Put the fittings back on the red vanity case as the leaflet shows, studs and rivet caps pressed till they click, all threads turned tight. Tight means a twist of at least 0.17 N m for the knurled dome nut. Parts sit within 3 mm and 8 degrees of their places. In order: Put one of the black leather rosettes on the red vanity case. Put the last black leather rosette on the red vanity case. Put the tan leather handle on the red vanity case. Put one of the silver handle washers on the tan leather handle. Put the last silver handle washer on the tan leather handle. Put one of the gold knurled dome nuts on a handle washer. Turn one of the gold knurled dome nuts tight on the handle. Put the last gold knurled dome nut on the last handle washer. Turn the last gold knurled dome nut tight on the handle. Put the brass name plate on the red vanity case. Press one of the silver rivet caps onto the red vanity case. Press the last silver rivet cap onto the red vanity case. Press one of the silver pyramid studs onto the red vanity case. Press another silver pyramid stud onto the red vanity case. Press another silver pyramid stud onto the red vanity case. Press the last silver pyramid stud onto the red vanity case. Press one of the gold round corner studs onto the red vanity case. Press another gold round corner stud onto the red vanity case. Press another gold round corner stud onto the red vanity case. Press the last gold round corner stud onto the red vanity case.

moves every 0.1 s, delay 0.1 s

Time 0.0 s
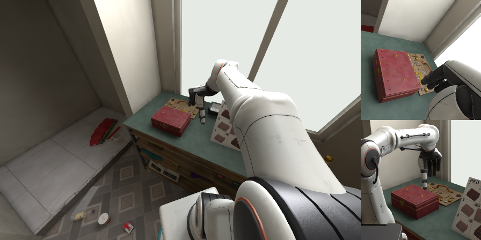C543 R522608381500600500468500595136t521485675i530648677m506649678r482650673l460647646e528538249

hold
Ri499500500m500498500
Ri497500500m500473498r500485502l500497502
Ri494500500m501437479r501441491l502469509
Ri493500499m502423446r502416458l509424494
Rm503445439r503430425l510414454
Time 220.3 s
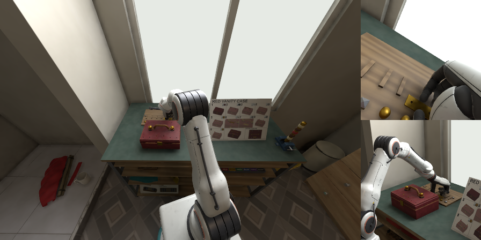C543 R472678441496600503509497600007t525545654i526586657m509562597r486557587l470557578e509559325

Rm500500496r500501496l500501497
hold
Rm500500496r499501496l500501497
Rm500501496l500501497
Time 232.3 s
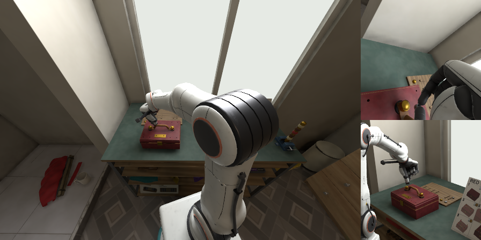C543 R455640388509599515427496568000t525555653i527575655m509564590r486561580l469559573e526536276

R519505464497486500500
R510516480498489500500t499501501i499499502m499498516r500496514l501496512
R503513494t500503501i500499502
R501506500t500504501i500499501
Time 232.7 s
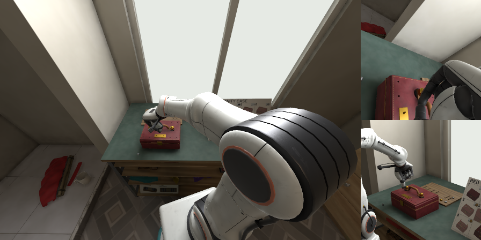C543 R461643376506599516416497554000t524556654i526575657m509561598r486558587l469556579e530536270

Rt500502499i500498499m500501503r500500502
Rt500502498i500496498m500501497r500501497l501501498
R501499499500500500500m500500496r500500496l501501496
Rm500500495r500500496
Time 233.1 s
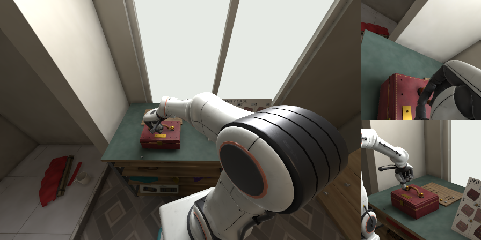C543 R461644376506599514416497554000t524557655i526575657m509562603r486558592l470556583e530536270

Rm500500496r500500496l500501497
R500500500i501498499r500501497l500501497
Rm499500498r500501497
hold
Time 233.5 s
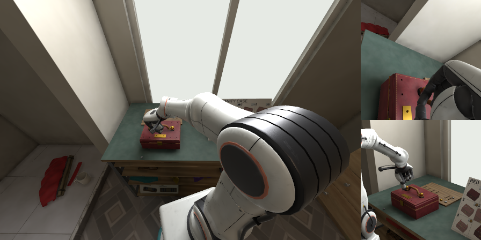C543 R461644376506599514416497554000t524557654i527574657m509562598r486558587l470557579e530536270

R501496500t500502499i500499499m500500499
R501487499t500498500i499504500m500500502r500500502l500499502
R501475499500502501500t500492500i499510500m500499505r500498504
R501463500500506503500t500490501i499512500m500500508r500497505l500500504
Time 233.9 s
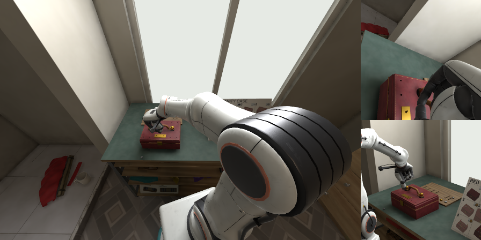C543 R461640376506599514416497554000t524556654i527576657m509562599r486558587l469557579e531536267

R502454500500510505500t500493500i499509500m500499505r500499504l500500502
R502449499500513505500i499504500m500501503l500500502
R501446500500513505500r500501502l500500502
R501445500499513506500
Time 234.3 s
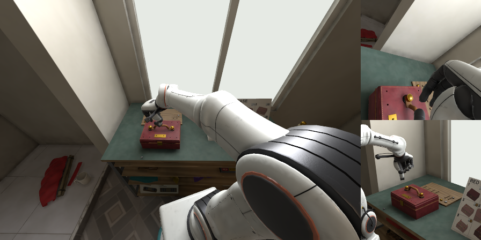C543 R462620376501599514426491567005t524547654i526587657m509561605r486556592l469556582e536537258

R502445500499513506500l501499502
R502446499499513505500
R499452497499514505500
R493468491500514505500
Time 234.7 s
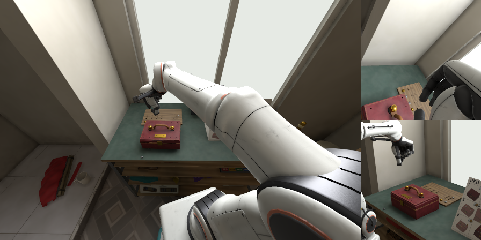C543 R462596376494599513442486580006t524547654i525587657m509562605r486557593l470556585e539538253

R488491486500513506500
R486521484500512506500
R485541483499512506500
R486545484499512505500
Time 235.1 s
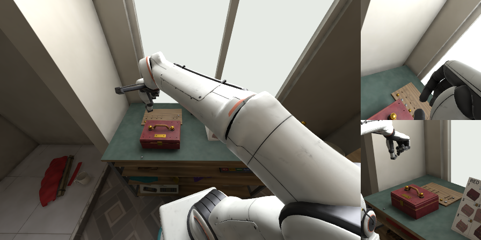C543 R456598370488598514461482590006t524547654i525587657m509562605r486557593l470555585e545539251

R487544484500512505500
R487543484500511505500
R488542485499511506500
R487543485499512506500
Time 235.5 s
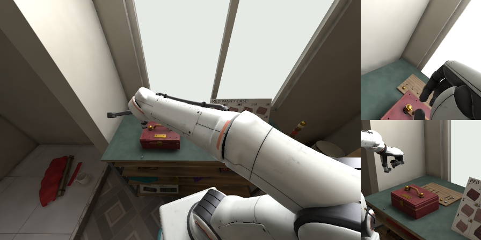C543 R450616363484597517479480596006t524547654i525587657m509562605r486557593l470555585e547538254

R487544484499512505500
R487544484500512505500
R487547483500513506500
R487548484499513507500
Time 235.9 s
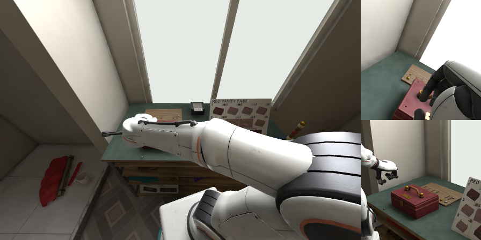C543 R445636356479596520499480598006t524547654i525587657m509562605r486557593l470555585e540536263

R488550486499513507500
R491550489499513506500
R495549492499512506500
R498543496499511505500
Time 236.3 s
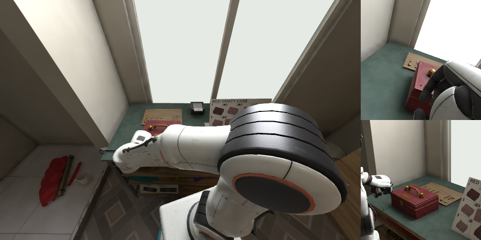C543 R440658351475594524520481596006t524547654i525587657m509562605r486557593l470555585e522536273

R501537498499509504500
R501528499500506503500
R502520500
R501511500
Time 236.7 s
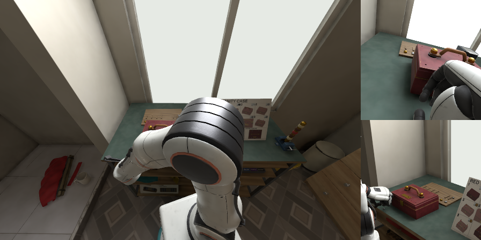C543 R439673350473593526532483593006t524547654i525587657m509562605r486557593l470555585e508539278

hold
hold
R501499500
hold
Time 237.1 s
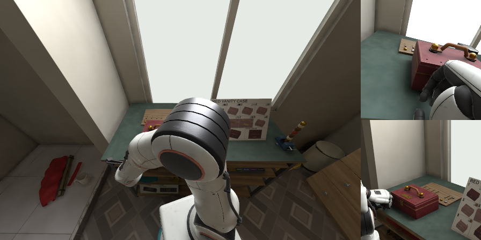C543 R439675350473593526532483593006t524547654i525587657m509562605r486557593l470555585e507539278

R502501500
R504502500499500501500
R504504500
R502505501
R501506500
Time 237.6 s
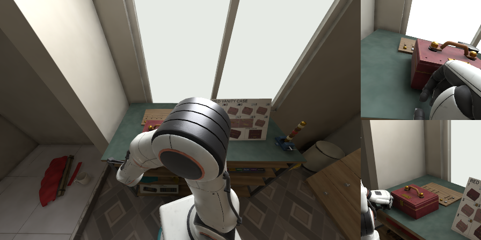C543 R440676350472593525532484593006t524547654i525587657m509562605r486557593l470555585e506540279

R501505500
R501504500
hold
hold
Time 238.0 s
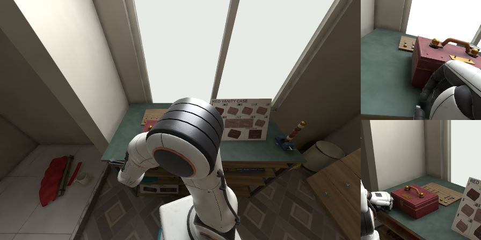C543 R440679350472593525532484593006t524547654i525587657m509562605r486557593l470555585e505540280

hold
R501499499
R501500498t500502500i500498500
Rt500505500i500496500
Ri500496500
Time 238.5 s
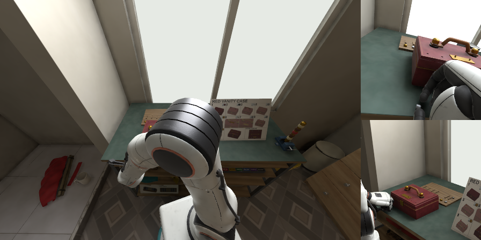C543 R440679350472593526532484593003t524549654i525586657m509562605r486557593l470555585e504540280

Ri500495500
Rt500502500i500495500
Rt500502500i501495500
Rt500503500i501495499
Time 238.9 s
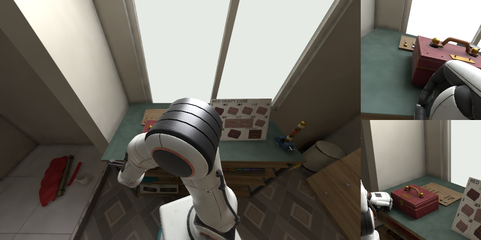C543 R440679350472593525532484593000t524553655i526581657m509562605r486557593l470555585e504540280

Rt500503500i501495499
Rt500500499i500499499
Rt501502498i501497498m500500498r500501498l500500498
Rt501504497i501495497m500500495r500500496l501500496
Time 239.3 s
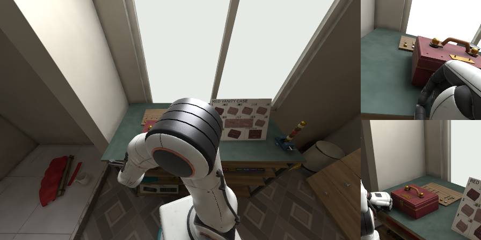C543 R440679350472593525532484593000t524553655i526580657m509562605r486557593l470555584e504540280

Rr500500496l501501496
Rm500500495r500500496l501501496
Rm500500496r500500496l501501496
Rm500500496r499500496
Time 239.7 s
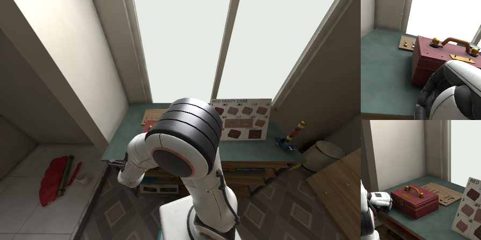C543 R440679350472593525532484593000t525553654i527579657m509562598r487557587l470557579e504540280

Rm500500496r499501496l500501497
Rm500500496r500501496l500501497
R501498500m500500496r500501496l500501497
R501490500m500500496r500501497l500501497
